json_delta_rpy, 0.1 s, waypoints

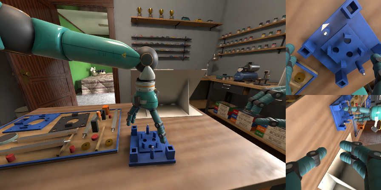R 515 -187 159, 3 81 -59, 2 59 81, 22, tips 0 -20 146, 12 19 146, -12 19 146. L 475 123 66, 0 1 -100, -36 -93 0, 126, tips 0 75 145, 12 -74 147, -12 -74 147. Base. Head 19 17. Camera 196 31 285, 90 32 -30, 33 -94 0

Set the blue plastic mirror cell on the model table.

{"right": {"thumb": {"thumb_x": 0.0, "thumb_y": -0.3, "thumb_z": -0.6}, "index": {"index_x": 0.0, "index_y": 0.0, "index_z": -0.3}, "middle": {"middle_x": 0.0, "middle_y": 0.0, "middle_z": -0.3}}, "left": {"position": {"x": 0.3, "y": 0.0, "z": -8.7}, "rotation": {"roll": 0.0, "pitch": -0.1, "yaw": 0.0}}, "base": {"forward": 0.0, "left": -0.4, "turn_left": 0.0}, "head": {"pan": -0.5, "tilt": 0.1}}
